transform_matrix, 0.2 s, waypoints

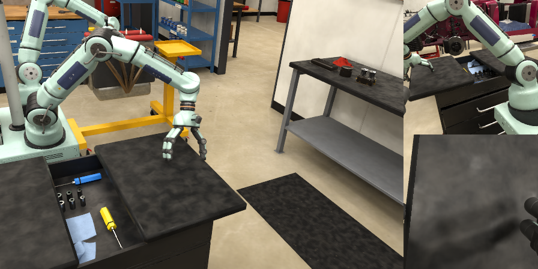R 504 -656 1014, -24 -44 -87, -96 0 26, 140, tips 0 -87 174, 15 75 178, -15 75 178. L 410 46 1287, -38 -92 -7, -92 38 -1, 152, tips 0 92 177, 15 -91 178, -15 -91 178. Camera -64 -1660 1748, 47 74 -48, 86 -50 8
right matrix: 0.113 -0.965 -0.238 0.504 -0.897 0.003 -0.442 -0.656 0.427 0.264 -0.865 1.014; gripper: 0.140; thumb: 0.000 -0.087 0.174; index: 0.015 0.075 0.178; middle: -0.015 0.075 0.178
left matrix: -0.032 -0.925 -0.379 0.410 -0.062 0.380 -0.923 0.046 0.998 -0.007 -0.069 1.287; gripper: 0.152; thumb: 0.000 0.092 0.177; index: 0.015 -0.091 0.178; middle: -0.015 -0.091 0.178

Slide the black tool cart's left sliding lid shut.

right matrix: 0.119 -0.961 -0.248 0.450 -0.900 0.002 -0.436 -0.657 0.420 0.275 -0.865 1.014; gripper: 0.121; thumb: 0.000 -0.067 0.179
left matrix: -0.033 -0.925 -0.378 0.410 -0.062 0.379 -0.923 0.046 0.998 -0.007 -0.070 1.287
